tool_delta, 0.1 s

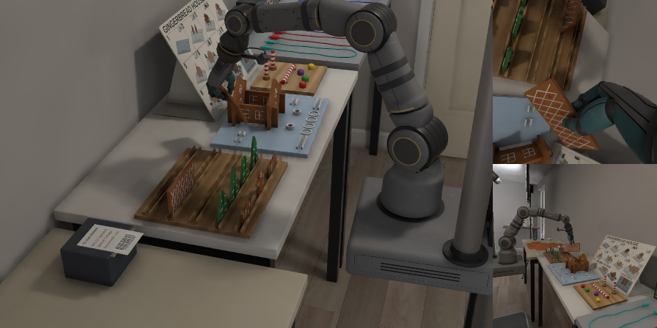R -65 734 1590, 18 83 52, -81 43 -40, 3, tips 13 30 104, 18 45 105, 4 45 105. Base. Camera 1734, -1 51 86, 100 2 0

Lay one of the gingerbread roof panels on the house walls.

R483474509505491479498t501507498i499495498m500497499 B500500500
